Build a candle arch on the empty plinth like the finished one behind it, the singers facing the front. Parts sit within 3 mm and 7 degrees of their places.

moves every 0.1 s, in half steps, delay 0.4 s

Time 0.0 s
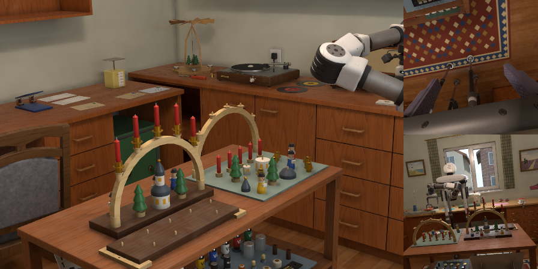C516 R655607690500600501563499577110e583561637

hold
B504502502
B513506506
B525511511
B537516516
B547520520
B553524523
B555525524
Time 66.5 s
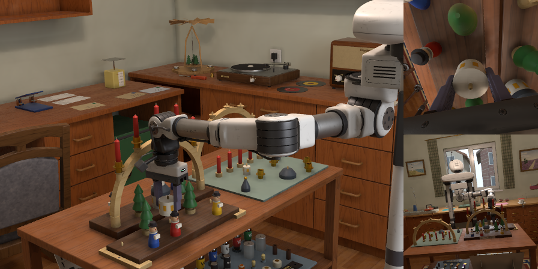C516 R472656617500600500417500556051e538587558

R500526500
R500522500
R500516500
R500510500
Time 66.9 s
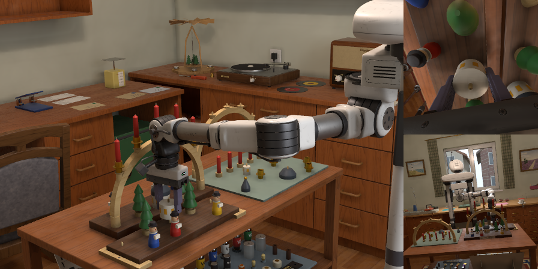C516 R472660617500600500417500556051e538589558

hold
hold
R500502500500500500514
hold
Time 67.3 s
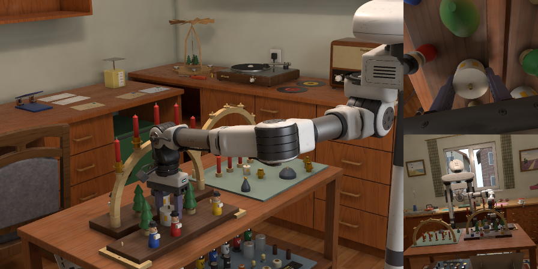C516 R472663617500600500417500556051e538591558

hold
hold
hold
hold
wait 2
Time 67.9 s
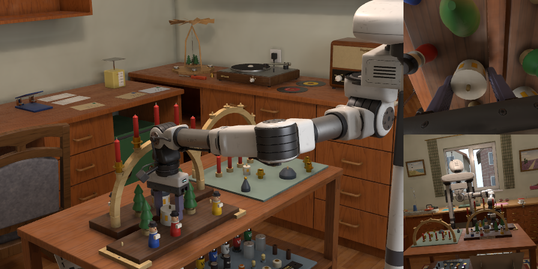C516 R472663617500600500417500556065e538591558

hold
R500484500
R500466500500500500506
R503440503
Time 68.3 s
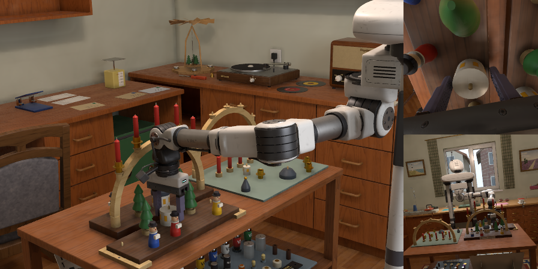C516 R472664617500600500417500556065e538591558

R511422510
R527418527
R547428547e503466503
R561446563e499474507
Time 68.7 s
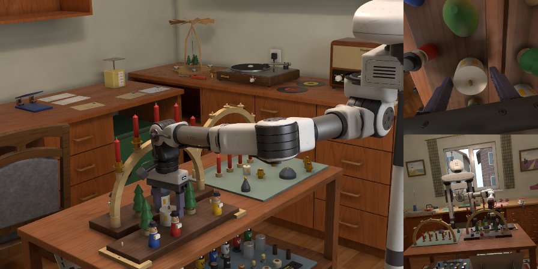C516 R472659617500600500417500556065e538587558

R568462570500502500500
R574474572
R576484573
R577492575
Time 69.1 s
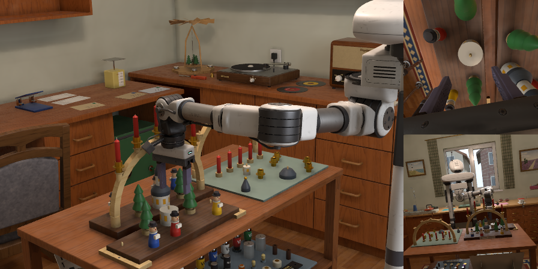C516 R480642625500600500417500556071e539579558

R575496576
R575498576
R575502576500502500500
R575506576
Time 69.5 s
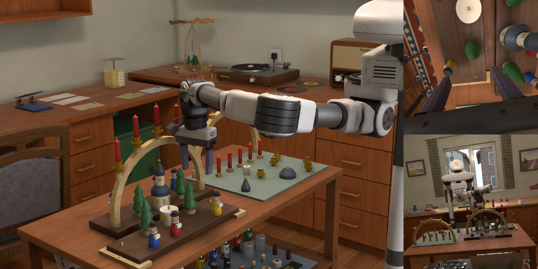C516 R496637641499600500418499557071e537575562

R575510576
R575512576
R575514576
R575516574
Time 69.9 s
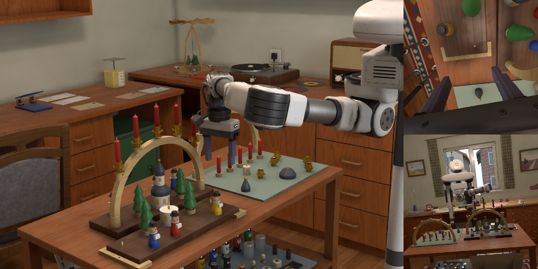C516 R512637658499600500418499557071e531572572

R575516574500502500500
R575520576
R575524574e476512598
R573526575
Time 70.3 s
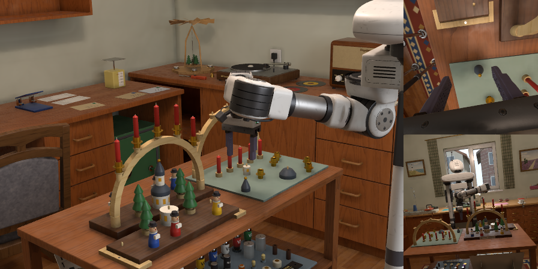C516 R529639674499600500418500557071e523571588

R573528575
R572532573
R569538568
R559540559
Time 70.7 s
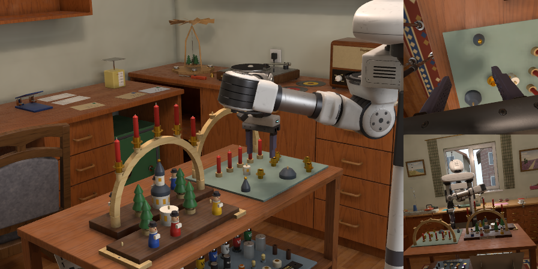C516 R543643689499600500419500558071e519572604

R545540548502502499500
R526534528
R512526512
R503514503
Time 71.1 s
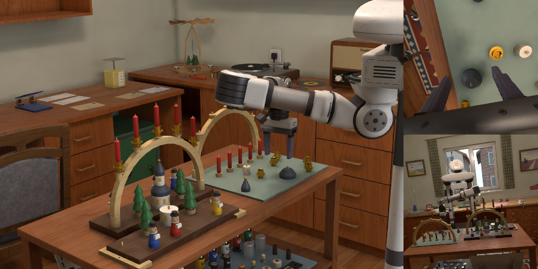C516 R561652706500600499419500558071e518576632

hold
R500500500
hold
hold
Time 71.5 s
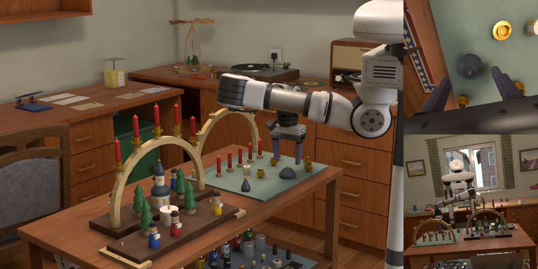C516 R566659712500600500419500559071e519579638

hold
R500516500
R502532499
R503540501
R501542502
R500536500
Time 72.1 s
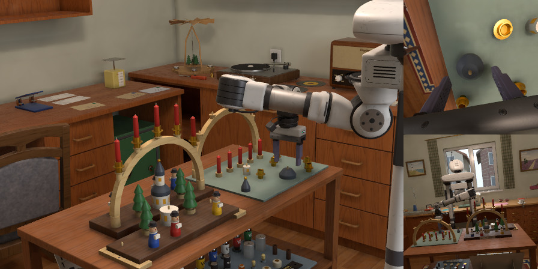C516 R566659712500600500419500559071e519580638

R499526498
R502512499
hold
R500500500
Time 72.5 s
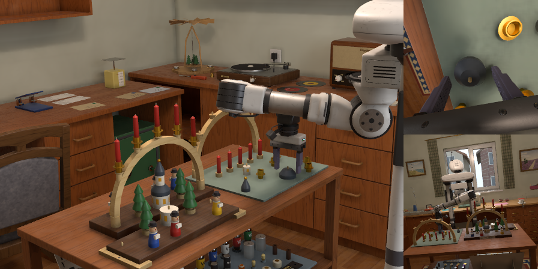C516 R566668712500600500419500559071e519585640

R500500500500500500460
R500500500500500500460
R500500500500500500460
R500500500500500500460
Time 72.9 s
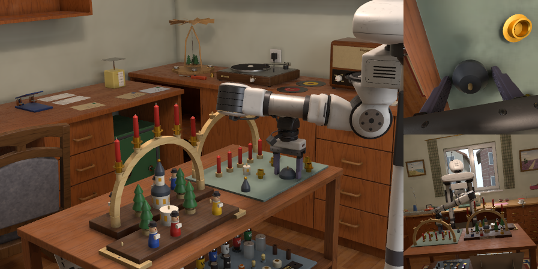C516 R566670712500600500419500559071e519585640

R500500500500500500490
R500500500500500500490
R500500500500500500490
hold
hold
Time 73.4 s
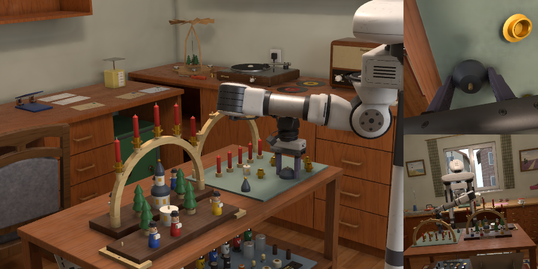C516 R566670712500600500419500559056e519585640

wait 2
R497484499
R492468492
R475452474
R456444454
R438444440
R431452432
R428458427
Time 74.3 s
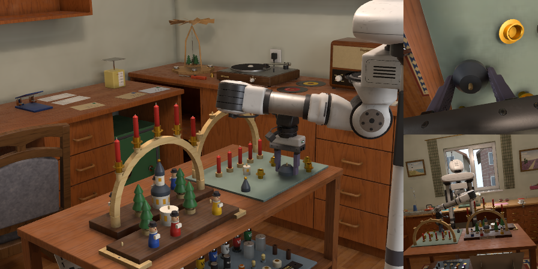C516 R564664709500600500419500559056e518582636

R427462425e510484390
R425464426
R425468426
R425470426
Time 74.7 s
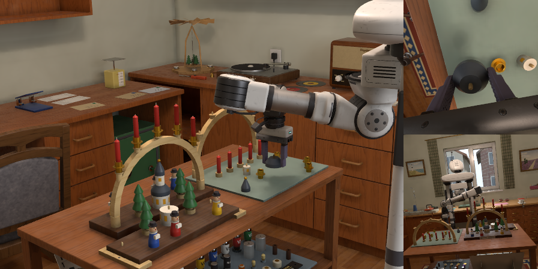C516 R549653695500600501419500559056e517574613

R425472424
R425476424
R423478425
R423480425
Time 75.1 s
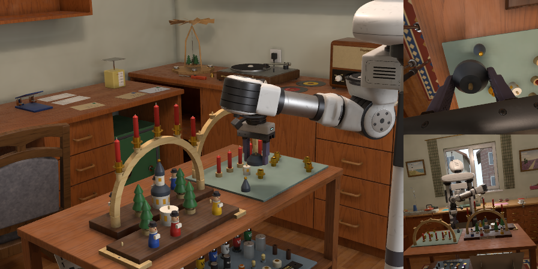C516 R533646678500600501419499559056e522572590

R423480425
R422482423
R422486423
R424490422500500500500
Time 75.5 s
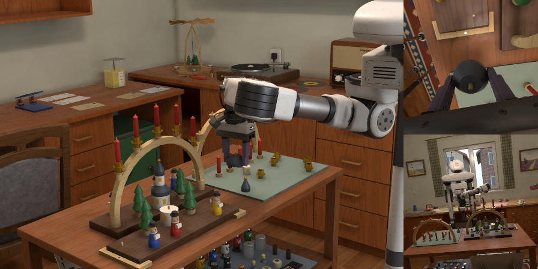C516 R518641664500600501419499559056e528571577

R422492423
R422498423
R422504423
R423512425
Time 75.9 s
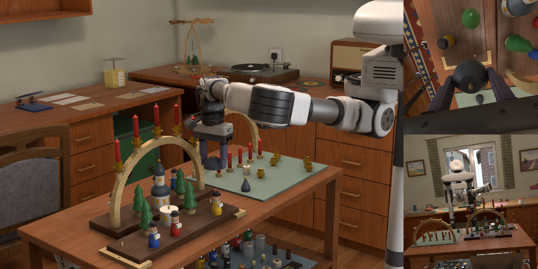C516 R501638647500600500419499559056e535572565

R426522428
R441536441500500500500
R455544457
R474540476
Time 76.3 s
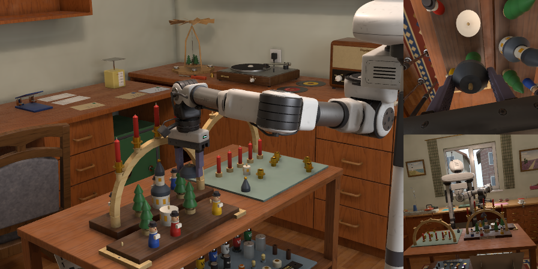C516 R482638627500600500419500559056e540575559

R490530491
R497516499
hold
hold
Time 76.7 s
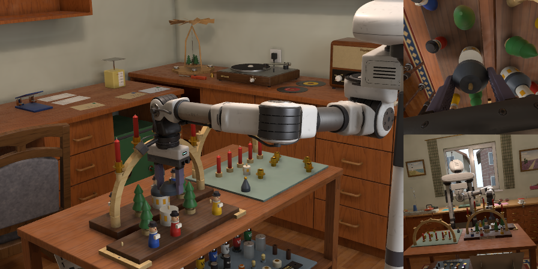C516 R472647617500600500419500559056e539581558

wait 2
R502512499
R502524499
R500528500
R500526500
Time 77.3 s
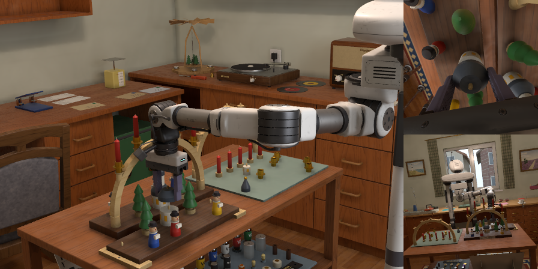C516 R472649617500600500419500559056e539582558

R500524500
R500518500
R500510500
hold
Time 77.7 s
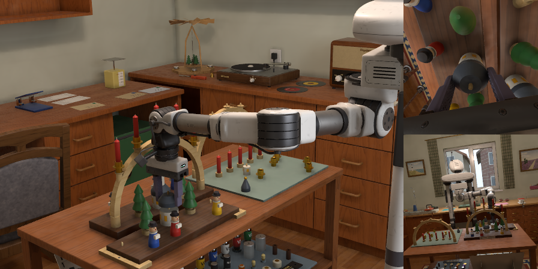C516 R472654617500600500419500559056e538584558

hold
R500500500500500500515
hold
hold
